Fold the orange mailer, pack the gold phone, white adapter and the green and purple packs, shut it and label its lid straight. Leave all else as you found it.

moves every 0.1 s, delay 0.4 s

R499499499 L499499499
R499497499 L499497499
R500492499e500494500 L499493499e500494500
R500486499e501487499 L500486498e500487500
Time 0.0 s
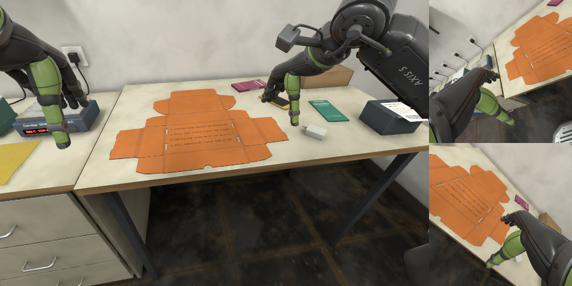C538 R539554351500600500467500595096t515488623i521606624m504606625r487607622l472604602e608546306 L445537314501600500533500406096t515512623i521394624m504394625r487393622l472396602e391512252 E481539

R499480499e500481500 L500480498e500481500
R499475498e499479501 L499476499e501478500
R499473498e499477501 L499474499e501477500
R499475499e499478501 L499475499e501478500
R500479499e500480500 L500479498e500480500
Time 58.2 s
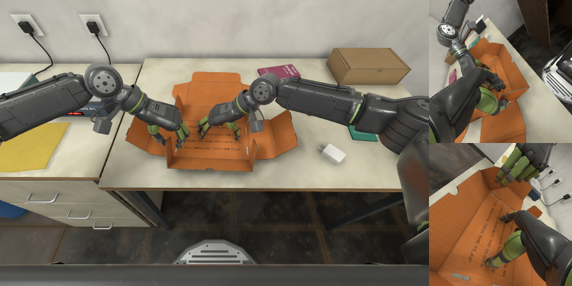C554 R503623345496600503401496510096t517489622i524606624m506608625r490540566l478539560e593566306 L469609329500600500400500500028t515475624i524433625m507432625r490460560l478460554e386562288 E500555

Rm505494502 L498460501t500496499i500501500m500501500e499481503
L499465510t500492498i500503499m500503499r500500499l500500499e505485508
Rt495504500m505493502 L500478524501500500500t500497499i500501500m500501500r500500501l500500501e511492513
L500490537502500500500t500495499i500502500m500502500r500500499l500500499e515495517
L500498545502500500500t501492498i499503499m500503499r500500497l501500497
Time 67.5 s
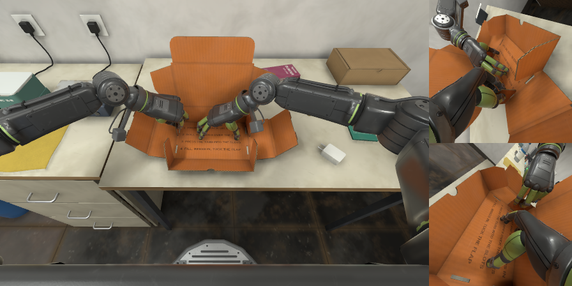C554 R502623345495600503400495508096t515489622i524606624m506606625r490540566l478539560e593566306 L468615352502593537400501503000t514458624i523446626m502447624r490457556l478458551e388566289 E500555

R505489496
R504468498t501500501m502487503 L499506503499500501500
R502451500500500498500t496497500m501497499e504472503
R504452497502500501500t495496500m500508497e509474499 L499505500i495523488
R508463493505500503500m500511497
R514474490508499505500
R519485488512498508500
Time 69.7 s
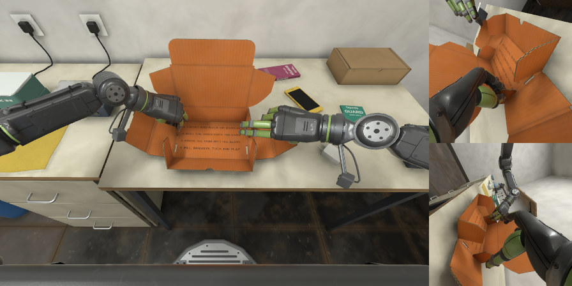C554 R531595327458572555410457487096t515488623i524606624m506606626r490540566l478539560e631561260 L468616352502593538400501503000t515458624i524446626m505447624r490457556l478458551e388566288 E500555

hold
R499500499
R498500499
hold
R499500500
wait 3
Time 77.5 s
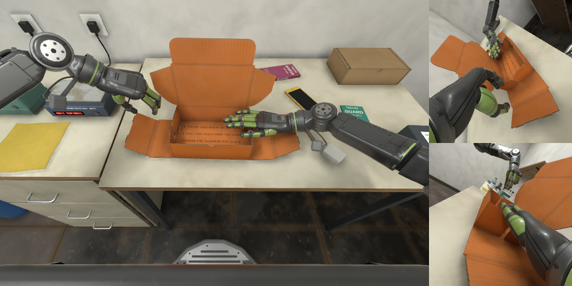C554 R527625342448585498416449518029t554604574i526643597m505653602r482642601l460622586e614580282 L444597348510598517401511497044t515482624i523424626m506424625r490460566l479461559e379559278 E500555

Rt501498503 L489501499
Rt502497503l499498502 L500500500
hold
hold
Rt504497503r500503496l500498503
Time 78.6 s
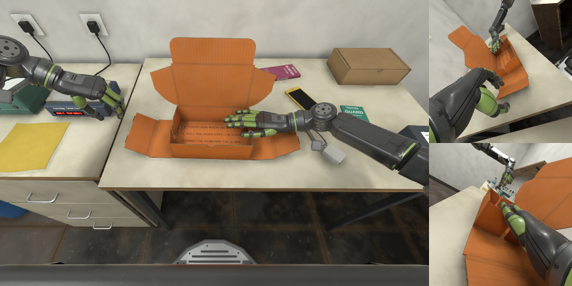C554 R527625342448585498416449518030t556603574i526643597m505653602r483642601l460624584e614580282 L425599345518598502402518490044t515482624i523424626m506424625r490460566l479461559e377559274 E500555

Rt496499503r499503496
Rt496499504r499505494
L499506501
R502515497l499497503 L496520501
L494532501
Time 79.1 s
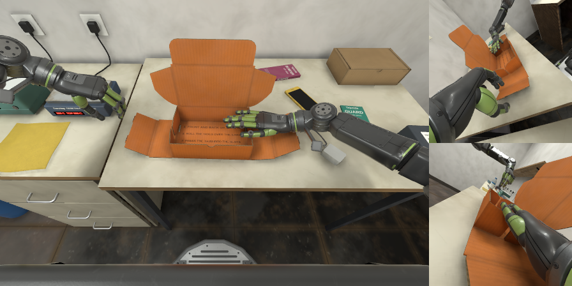C554 R527625342448585498416449517029t554604574i526643597m505653602r483640603l461623585e614580282 L425599345518598502402518490044t515482624i523424626m506424625r490460566l479461559e377559274 E500555

Rt499498504r500499500l499497503 L494536501
Rr500503496l499499502 L494536501
Rr500503496 L494535501
Rt497498504l499498503 L500528501e503507502
Rl499497503 L514514500e502502503
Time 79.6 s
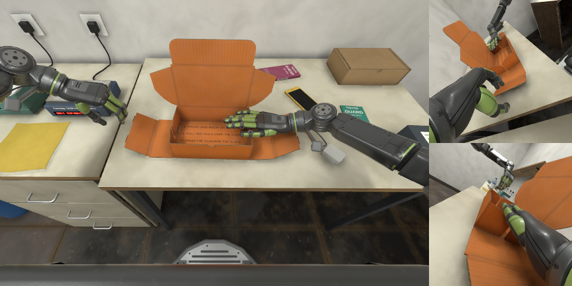C554 R527625342448585498416449517028t552605574i526643597m505653602r482642601l460621586e614580282 L423606345518598502402518490044t515482624i523424626m506424625r490460566l479461559e377561274 E500555

Rl499496505 L525503499500501500500
Rt497499503 L533501499m501490503
Rl500498503 L537502499499503501500i501495500m501486503
L538502498i501493500m501482504
L536500498499503501500i501491500m501480504
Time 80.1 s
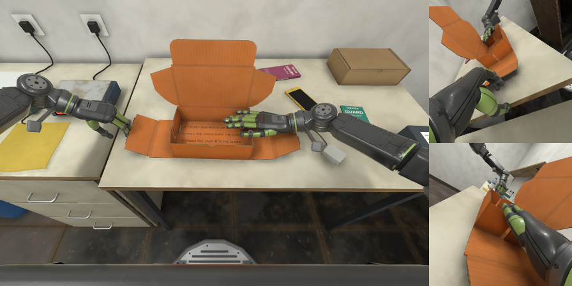C554 R528625342448585499416449517028t551605575i526643597m505653602r483642602l460624584e615580282 L422621346518598502402518489039t515482624i523426625m506432623r490460566l479461559e379566275 E500555

Rl501498502 L532496499499504502500i501490501m502478504
L525488500500504502500i500498500m501481502
Rl501499501 L524484499500505501500m501480502
R498513495l501499501 L524485499499505502500t500497500i500501500m500496501
R498514494t501500500l501499500 L521481501500504501500t501491499i500504500m499513498r500500499l500500499e506492512
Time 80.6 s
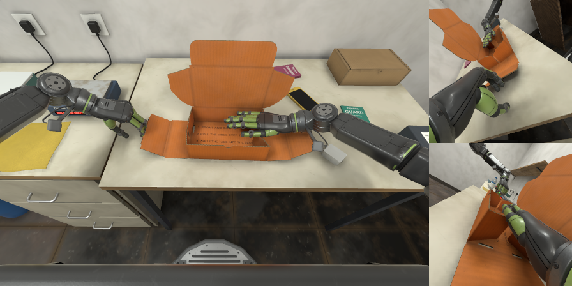C554 R529626342448586498416449518029t548604577i526643597m505653602r483642602l459622587e615580282 L436620345519598502402519492040t515482624i524424625m506430624r490460566l479461559e381567277 E500555

L519483500500504498500t501481496i499509499m499520496r500500497l500500498
Rl500501499 L518485499500504495500t502473492i499514497m499518495l501500497
Rt501500499l500500499 L518487499499503493500t501483496i499509499m500511498r500500497
Rt501501499l501500500 L518489499499502491500t499513503i501497501m500494503r500500502l500500502
R498514493t501501498l500501500 L519492499500501489500t498518506i501496502m500491504r500500502l500500502
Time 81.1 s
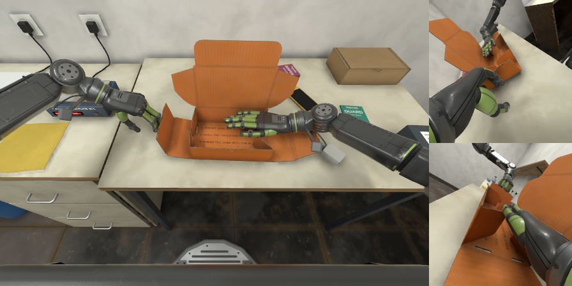C554 R528626343449586500416449518028t548605577i526643597m505653602r483642602l461620588e614580281 L448611345519598500402519499038t515477624i524424625m506425625r490460565l479461559e383565283 E500555

Rt501501498l500501500 L520495499500500488500m500490504
R498514494t503500499l500501500 L519498499499500487500t500501501i500503500m500501501r500500502l500500501
Rt505499500 L518502499499500485500t500499500i500501500m501500500
Rt505498500l500501499 L516505499499500483500t501493499i500502500m500503499r499500500
Rt502499500l500498502 L512509499499500482500t501488497i499504499m500504498r500500497l500500498e507521497
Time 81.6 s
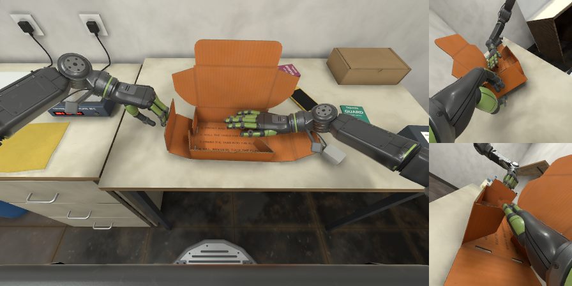C554 R528626342449586501416449517028t549605576i526643597m505653602r483642602l461622586e614580281 L457606345532595499405532503025t515471623i524430625m506432624r490460564l479461559e385567285 E500555

Rt502499500 L508510500499500485500t502482496i499506499m500507498r500500497l501500497e506517497
Rt499500500l500497503 L504507500500500492500t501486496m500506498r500500497
R498515494t501500500l499501497 Lt500494498r500500497l501499497
Lt498515504i501494503m500495503r500500502l500500502
Rl499503495 Li502492503m500494503r500500502l500500502
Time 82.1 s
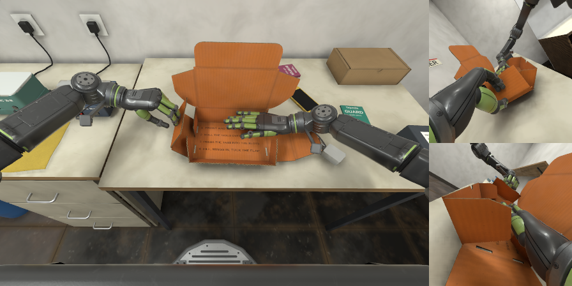C554 R528626343449586502416449517029t556604574i526643597m505653602r483642602l460624584e614580281 L467607345557582498418558503019t515469623i523435624m506434624r490460565l479461559e388577284 E500555

Rt499500500l500502496 L497503501500500502500t499514504i502490503m500494502l500500502
Rt500500499l500502496 L490506500500500505500t500506501i501492501r500500502l500500502
Rt499500500l500501496 L485509499500500508500i501493501
Rl500502495 L483511499500500508500
Rl500500498 L484513499500501508500i501497500
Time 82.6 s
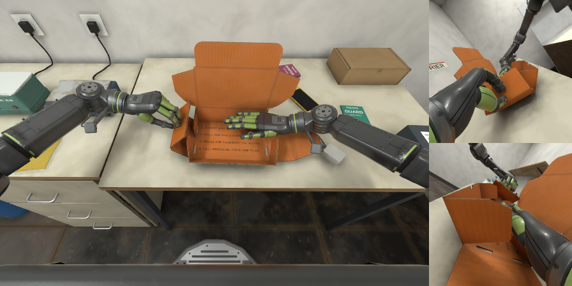C554 R528626343449586502416449517029t556604574i526643597m505653602r483642602l460622587e614580281 L468608345564577498423564503016t515467623i523437625m506436625r490460564l479461558e389579284 E500555

Rl500500498 L487516500500501507500i501499500
Rl500500498 L491518500500500507500
L496518500500500507500
R499514495l500501500 L502512500500500506500i500500501
R499514495l500500502 L510502499i499500500
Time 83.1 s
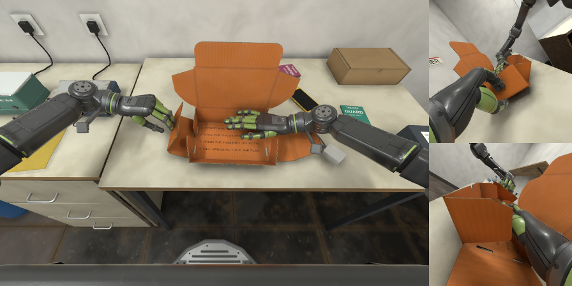C554 R528626343449586502415449517029t555604574i526643597m505653602r483642602l460624582e614580281 L461612345555583498417555503026t515473624i524430626m506433625r490460566l479461560e387577282 E500555

L516493499i499500500
L518488499
Rl500499503 L518487500e501493505
Rl500498503 L518488500
L519491499i501496501
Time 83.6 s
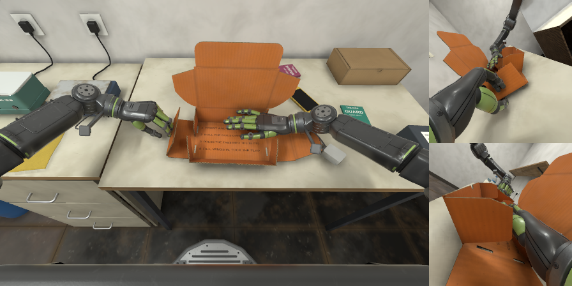C554 R528626343449586502415449517029t555604574i526643597m505653602r483642601l460626579e614580281 L459618344548588498412548503025t515473624i524434626m506433625r490460566l479461560e388577283 E500555

R499515495 L519494499i501496501
Rl501498503 L516496500
Rl501498503 L513499500t500493499
Rl501498504 L509501500t500488498
Rl501498504 L507502499t500487498i500499500
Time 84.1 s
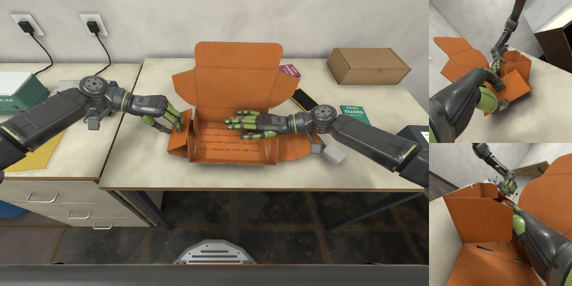C554 R528626343449586502415449516029t555604574i526643597m505653602r483642601l460624583e614580281 L469612344547588498412547503029t515477625i524433625m506433625r490460566l479461560e390575286 E500555

Lt500484497i499503499m500502499r500499499l500500499
Rl500498503 Lt501480497i499506499m500504499r500500497l500500497
Rl500499502 L506503500t502473495i499509498m500507498l501500497
Lt503466492i499510497m500509497r500500497
Rl500498502 Lt502468492r500500497l501499497
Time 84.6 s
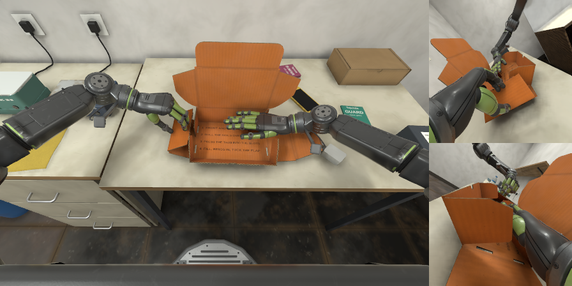C554 R528626343449586502415449517029t555604574i526643597m505653602r483642601l461623585e615580281 L472611344546589498411546503038t515485625i524432626m506433625r490460566l479461560e391575287 E500555

L508504499500501498500t501473494i500502499m500502499
Lt501482496i500497501m500497501r500500497
Lt500489498i501495502m500495502r500500497l500500498
Rr500499500l499501498 Lt500493499i501494502m500495502l500500498
Rr500503496l499502497 Lt500494500i501495502m500496502r499499498l500499498
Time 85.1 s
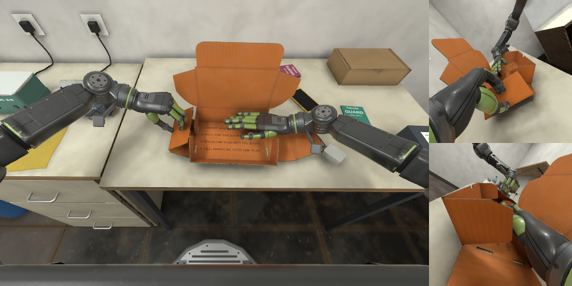C554 R528626343449586502415449517029t555604574i526643597m505653602r483642601l461622587e615580281 L471610345546589499411546502019t516477624i522443622m506443622r491460562l479461556e391574287 E500555

Lt500493499i500496501m500497501r499498500l500499500
Rl500502496 Lt500491499i500497501m500497501
Rl500502496 Lt500489498r500499502l500501502
Rl500502496 Lt500488498i500497500r500500503l500501503
Rl499502496 Lt500488498r500501503
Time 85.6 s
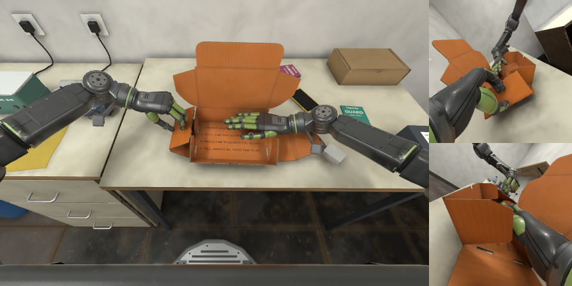C554 R528626343449586502415449516029t555604574i526643597m505653602r483640603l460620589e615580281 L472610345546589499411546503026t515478625i523438624m506437624r490460558l479460553e391574288 E500555

Rl499502495 Lr500501503l501500503
Rl499503494 L501501500t501482498i500502500m500501500r500500501l501500501
Rl499503494 L492498500t501478497i500504500m500503499r500499498l500500499
Rl499503493 L482495501500500500500t502474495i500507499m500506498r500500497l500500498
Rl499503493 L474494501500500502500t501486496i500503499m500504498r500500497l500500498
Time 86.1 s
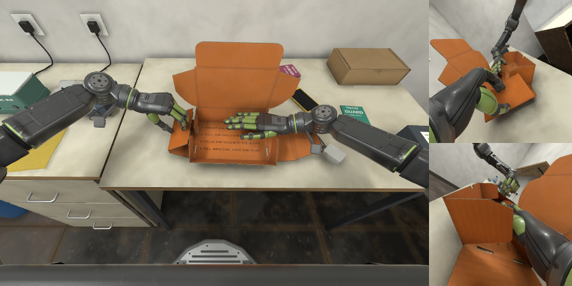C554 R528626343449586502415449516029t555604574i526643597m505653602r483642601l460622587e615580281 L472610344546589499411546503034t515484625i523435625m506435625r490459561l478460555e391575287 E500555

Rl500503493 L469493502500500504500t499509501i501493501m500495501r500499504l501501504e489487493
Rl501498500 L466493502500500506500t499513503m500492502
Rl501498502 L470487502500500508500t499512503i500494502m500492503r500501506
L479478502500500511500m500497501
Rl500499503 L493470502502500514500i500501500m500500501r500501501
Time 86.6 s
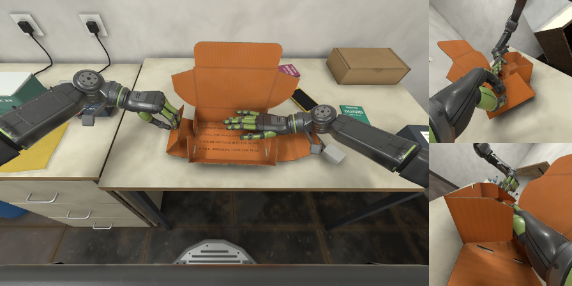C554 R528627343449586502415450516029t555604574i526643597m505653602r483642601l459626579e614580281 L464608344545589498411545503005t516460621i523440624m506440623r490459560l478460555e387573284 E500555

R500514495l500499504 L508465502504500516500m500501500
R500515495l500498505 L525472504507500516500
L539485506510499515500e514483521
Rl500497504 L546495508513499513500e518486523
Rl500497504 L548499509514499512500e522487525
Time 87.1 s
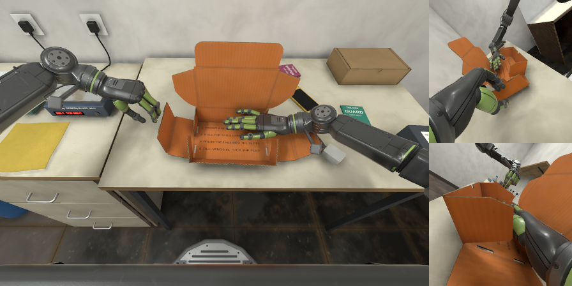C554 R528627343449586502415450516029t555604574i526643597m505653602r483642601l460626577e614580281 L451599345530595500405530503026t515473624i523433626m506432626r490460566l479461559e383564283 E500555

Rr500499500 L548501508514500512500
Rr499503496l500498504 L546504507514500512500
L535513506511500509500
Rl500497504 L522527505507499506500
Rl500497503 L510526503504500503500
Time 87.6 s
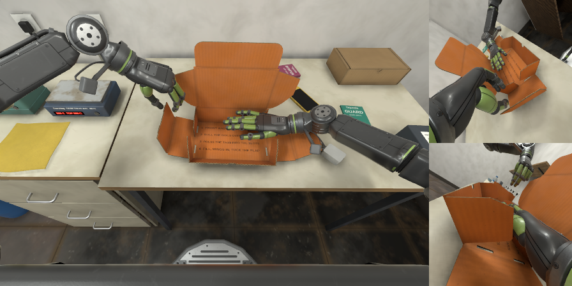C554 R528626343449586502415450516029t555604574i526643597m505653602r483642601l460625582e614580281 L469592349503598518400502505025t515473624i524434625m506433626r490460566l479461559e391555295 E500555

Rr500503496l500497503 L503513501
hold
Rl500498503
hold
hold
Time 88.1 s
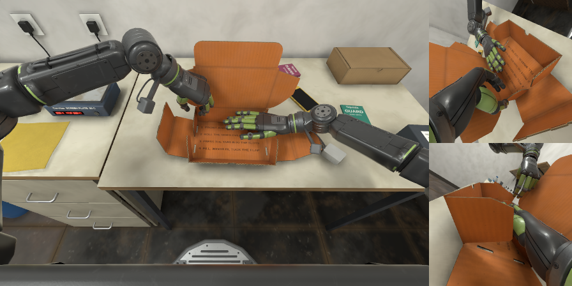C554 R527626343449586502415449516029t555604574i526643597m505653602r482642601l460623585e614580281 L485600352488593534401486503025t515473624i524434625m506433626r490460566l479461559e402555304 E500555

L499500501
Rl500499501 L498501501
hold
L499500501
hold
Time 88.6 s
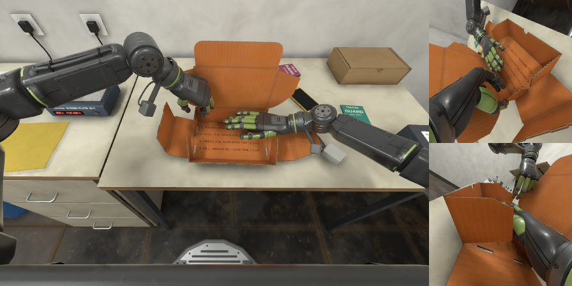C554 R528626343449586502415449516029t555604574i526643597m505653602r483642601l460622586e614580281 L485601352489593535401486504025t515473624i524434625m506433626r490460566l479461559e402555304 E500555

Rl501499501
L500502501t500495500i500505500m500506500
L499508501
L499515501t500495500i500505500m500506500
R499515495 L498519501t500499500i500501500m500502499
L498519501t501493498i499504499m500504498r500500499l500500499
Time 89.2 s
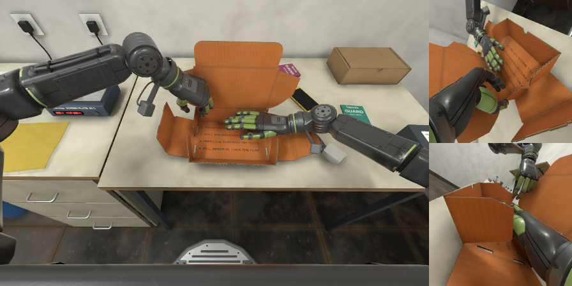C554 R528626343449586502415449516029t555604574i526643597m505653602r483642601l460623585e614580281 L484601352489593535401486504025t515473624i524434625m506433626r490460566l479461559e402555303 E500555

Rl499499502 L498518501t500501500i499500500m500501500r500500501l500500501
L498516500t500495499i500503500m500503500r500500499l500500499
L499510500t500492498i500504499m500504499r500500497l500499498
Rl500499502 Lt501488496i500506498m500505497r500500497l501500497
Lt500503501i500498500m500497500r500500501l500500501
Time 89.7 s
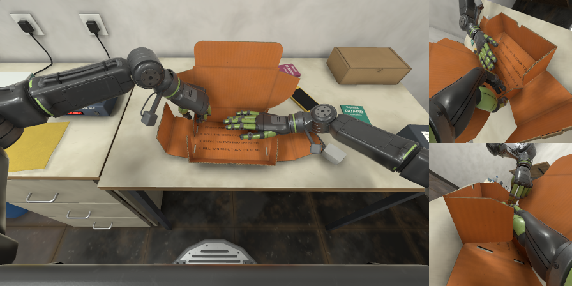C554 R527626342449586502415450516029t555604574i526643597m505653602r483642601l461623585e614580281 L483609353488593534401486504011t516466624i523440625m506441624r490460565l479461559e402559303 E500555

Rl500498502 L500500500i500497501m500498501
Rl500499501 Lt501492498i499504499m500505499r500500501l500500501
Lt503476489i498513495m499513494r500500497l500499498
Lt504467483i497517493m499516492l501500497
Lt500499500i500499500m500500501r500500501l500500501
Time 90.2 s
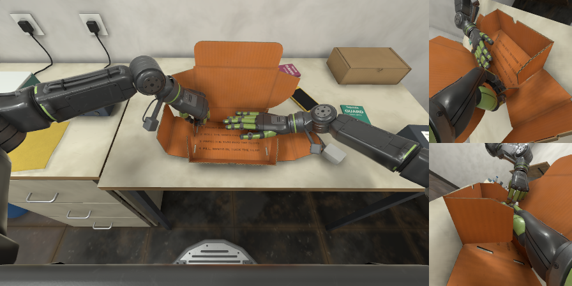C554 R527626343449586502415449516029t555604574i526643597m505653602r483642601l460623586e614580281 L483613353488593535401486504007t515464623i523441625m506442624r490460565l479461559e402561302 E500555

Rl499500498 Lt501487495i499505498m499506497r500500501l500500501
Lt503474487i498512495m497512494r500499498l500499498
Rl500500498 Lt504470484i498514494m498514492r500500497l501499497
Rl500501497 Li498514494m499515492r500500497
Rl500502496 Lr500500497l500499498
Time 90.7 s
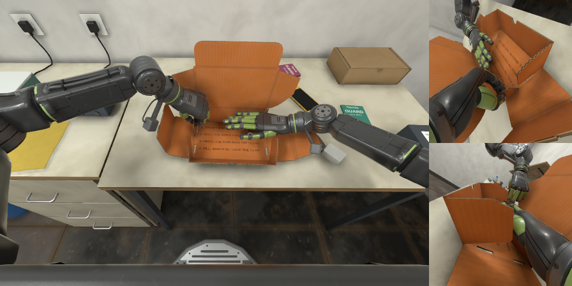C554 R527626342449586502415449516029t555604574i526643597m505653602r483642601l460622587e614580281 L483613352489593535401486504000t516459622i523444624m507445624r490460564l479461558e402561302 E500555

Rl499502495 L500500501500499500500l500500498
Rl499503494 L500502500t503471484r499500497l500500498
Rl499503494 L500504500r499499497l500499498
Rl499503494
R500515496l499503494 L499504500
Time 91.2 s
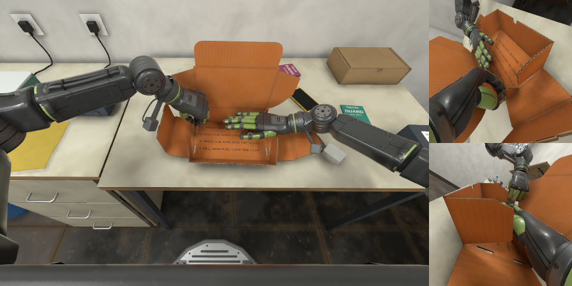C554 R527626342449586502415449516029t555604574i526643597m505653602r483642601l460622586e614580281 L483613353489593535401487504000t517458622i523446624m509446624r491459560l479459554e402561302 E500555

Rl499503494
Rl499502494 Lr500499499l500500499
R500514496l499502494
R500510496l499502495
R499505496l499501496
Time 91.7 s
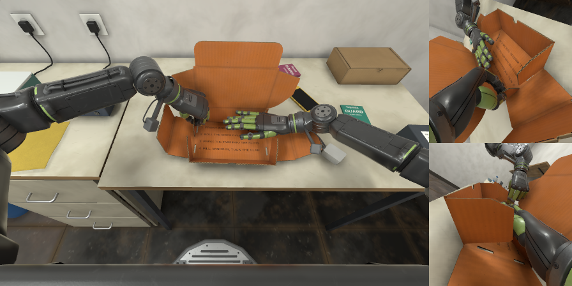C554 R528626343449586502415450516029t555604574i526643597m505653602r483642601l459626581e614580281 L483613353489593535401487503000t517458623i523446624m509446623r490459557l478458552e402562302 E500555

R499500497l500501496 L499505500
R499493498l500501497
R499478499l500501497 L499505500
R499465500l500500499e506481503 L497506500
R500462499501500500500l501498503 L490506500
R500467496505500499500l501497504 L483506501t503470483i498512495r500499500
